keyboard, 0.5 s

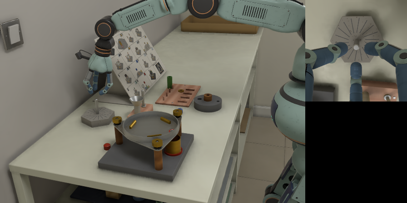R -244 516 1270, -27 96 4, 68 16 71, 28, tips 0 -22 147, 19 11 147, -19 11 146. Base. Camera 647, -2 41 91, 100 5 0

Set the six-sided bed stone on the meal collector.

> a3 f48 w1 i1 q2 x1
